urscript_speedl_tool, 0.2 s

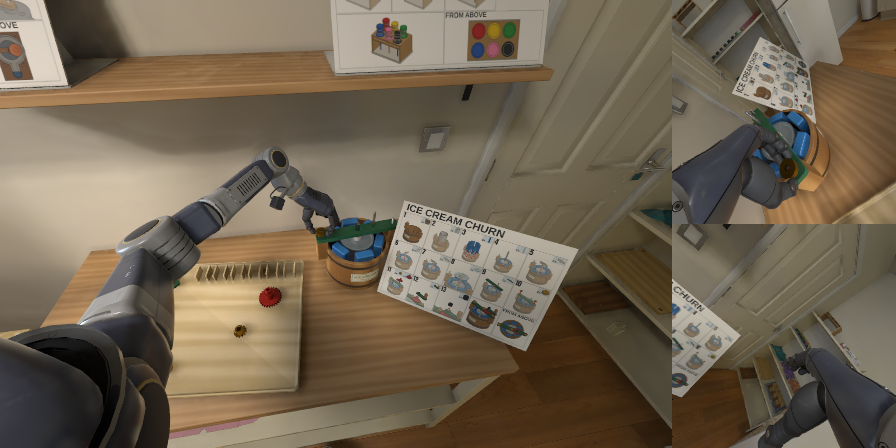R 474 319 118, 39 91 16, 53 -36 77, 96, tips 15 -12 123, 21 106 124, 4 106 125, -13 107 122, -28 104 102. L -46 547 542, -1 100 0, -100 -1 1, 26, tips 16 -26 124, 24 -69 125, 6 -67 125, -10 -43 56, -22 -42 51. Base. Camera 1598, 0 69 72, 100 0 0

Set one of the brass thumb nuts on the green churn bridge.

speedl(in_tool([0.001, -0.004, -0.005, 0.00, 0.00, 0.00]), a=5) # right
rq_move(0) # right
set_thumb([0.000, 0.000, 0.000]) # right
set_index([0.000, 0.000, 0.000]) # right
set_middle([0.000, 0.000, 0.000]) # right
set_ring([0.000, 0.000, 0.000]) # right
set_little([0.000, 0.000, 0.000]) # right
speedl(in_tool([0.002, 0.003, 0.000, 0.01, -0.01, -1.59]), a=5) # left
rq_move(175) # left
set_thumb([0.001, 0.005, 0.001]) # left
set_index([0.000, 0.000, 0.000]) # left
set_middle([0.000, 0.000, 0.000]) # left
set_ring([0.000, 0.000, 0.000]) # left
set_little([0.000, 0.000, 0.000]) # left
set_base([0.000, 0.000, 0.00])
